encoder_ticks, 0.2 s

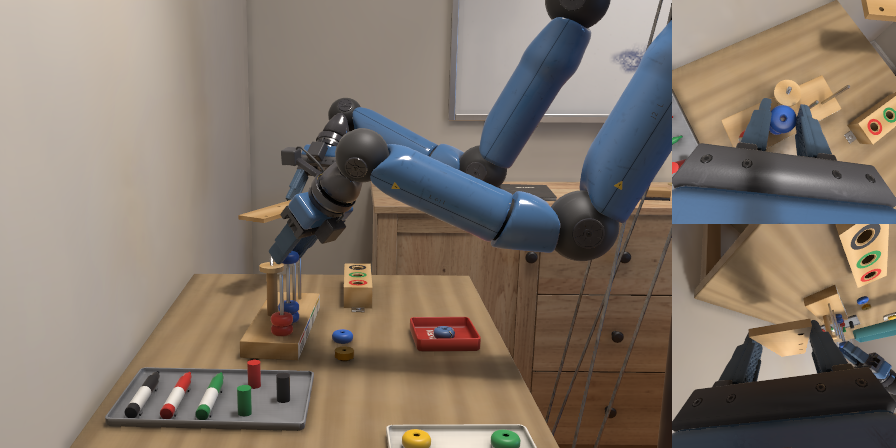R joints 33 21 94 46 -103 -69, 570 -345 924, 43 55 -71, -79 62 0, 58. L joints -13 19 95 23 -78 148, 626 -3 909, 45 -50 -74, -75 -66 0, 32. Torso joints 648. Base. Camera 684 1135 1213, -11 -97 -22, -99 12 0
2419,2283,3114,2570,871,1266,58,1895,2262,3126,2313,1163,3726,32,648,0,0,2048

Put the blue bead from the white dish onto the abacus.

2420,2283,3115,2572,871,1266,46,1895,2254,3101,2316,1194,3713,25,648,0,0,2048
